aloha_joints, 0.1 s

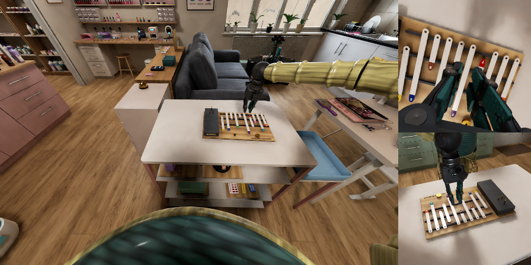R joints 114 28 61 87 -74 -68 -138, 868 -91 110, 15 3 -99, 19 -98 0, 19. Torso joints 465. Camera 129 20 577, 69 18 -70, 26 -97 0
[1.988, 0.491, 1.066, 1.521, -1.283, -1.193, -2.412, 0.17, 0.465]

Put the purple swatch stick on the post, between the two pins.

[1.936, 0.451, 1.082, 1.414, -1.199, -1.301, -2.493, 0.17, 0.466]
